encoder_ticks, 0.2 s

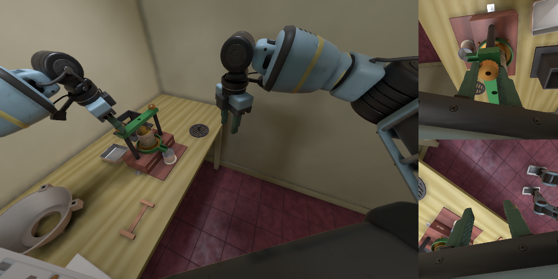R joints 126 33 -89 93 99 -97 -46, 523 -155 280, 0 0 -100, -95 -30 0, 46. L joints 114 35 -76 75 -91 90 164, 628 217 254, 13 -18 -97, 82 57 0, 28. Torso joints 420. Base. Head -12 45. Camera 187 -17 570, 69 -15 -71, -21 -98 0
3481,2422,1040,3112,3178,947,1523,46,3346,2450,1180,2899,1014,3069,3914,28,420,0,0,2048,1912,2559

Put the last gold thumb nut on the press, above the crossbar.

3481,2422,1040,3112,3178,947,1523,46,3340,2451,1178,2901,1011,3063,3914,20,420,0,0,2048,1913,2559
